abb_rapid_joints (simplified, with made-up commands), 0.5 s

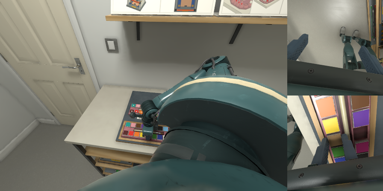R joints 50 82 -93 132 -124 64 27, 250 -320 39, 0 0 -100, 51 -86 0, 29. L joints -5 120 15 118 121 -83 32, 347 350 357, 0 0 -100, 0 -100 0, 110. Torso joints 494. Base. Head -52 41. Camera 81 -66 590, 47 -59 -66, -78 -62 0
T_ROB_R: MoveAbsJ [50.2,82.4,-92.5,131.7,-124.3,64.0,27.2], v10, fine, tool0;
T_ROB_R: g_MoveTo 29.1;
T_ROB_L: MoveAbsJ [-5.1,120.4,15.3,118.2,120.9,-83.3,32.0], v10, fine, tool0;
T_ROB_L: g_MoveTo 110.0;
Set_torso [494.4];
Set_base [0.0,0.0,0.0];
Set_head [-51.7,41.3];

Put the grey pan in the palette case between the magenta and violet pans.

T_ROB_R: MoveAbsJ [51.2,84.6,-91.4,133.0,-122.1,64.9,25.4], v30, fine, tool0;
T_ROB_R: g_MoveTo 35.0;
Set_base [-0.2,-0.1,0.0];
